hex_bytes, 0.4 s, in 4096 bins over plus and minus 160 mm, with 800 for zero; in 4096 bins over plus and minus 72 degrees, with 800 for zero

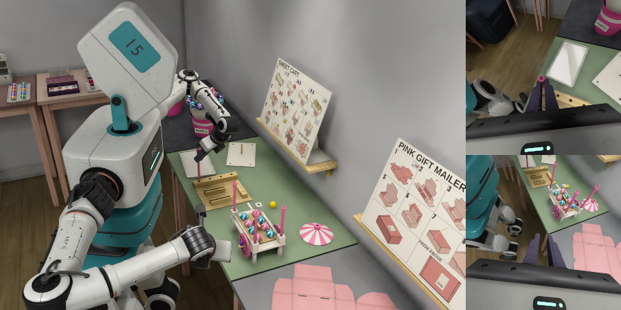R -49 842 858, 9 76 64, 99 0 -14, 20. L -129 908 1471, -47 79 40, 64 -1 77, 8. Base. Camera 1054, 0 52 85, 100 -1 0

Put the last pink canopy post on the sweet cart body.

800800800800800800D7F71C7B472B92B7FF684FFF800800800
